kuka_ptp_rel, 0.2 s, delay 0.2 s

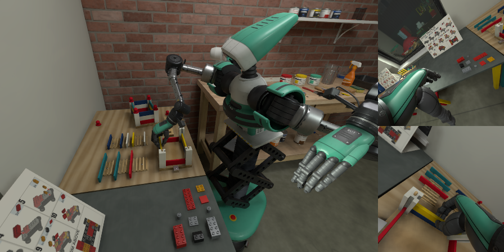R joints 118 31 -118 120 53 -76 108, 493 -62 837, 3 -2 -100, 98 -18 4, 3, tips 15 38 124, 24 56 125, 6 56 125, -10 42 56, -22 42 51. L joints 122 135 -64 128 107 -94 -4, 233 482 1068, 0 1 -100, -100 -1 0, 96, tips 15 12 123, 21 -106 124, 4 -106 125, -13 -107 122, -28 -104 102. Torso joints 185. Base. Camera 651 649 1385, -34 -78 -52, -92 38 3

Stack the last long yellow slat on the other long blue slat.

R: PTP_REL {A1 -0.01, A2 -0.01, A3 0.00, A4 -0.05, A5 0.01, A6 0.02, A7 -0.03}
R: GRIP(0.0)
